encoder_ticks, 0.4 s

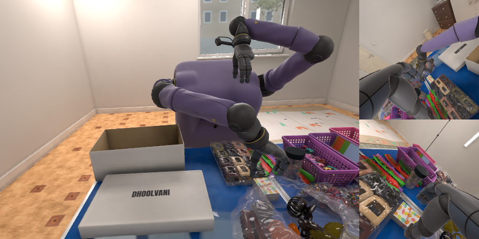R joints 127 3 -104 53 135 -62 -56, 705 43 78, -1 0 -100, -7 100 0, 62, tips 16 1 106, 26 79 107, 7 79 107. L joints 149 14 -64 114 94 -115 99, 476 27 316, 0 0 -100, -100 0 0, 83, tips 17 11 104, 26 -92 107, 7 -92 107. Torso joints 8. Camera 1147 -211 409, -94 2 -34, 4 100 -4
3494,2087,866,2646,3586,1347,1416,62,16,1,106,26,79,107,7,79,107,3745,2208,1322,3340,3121,740,3175,83,17,11,104,26,-92,107,7,-92,107,8

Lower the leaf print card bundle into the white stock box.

3486,2091,864,2654,3579,1359,1420,62,16,2,106,26,78,107,7,79,107,3745,2208,1322,3339,3121,740,3174,83,17,11,104,26,-92,107,7,-92,107,8
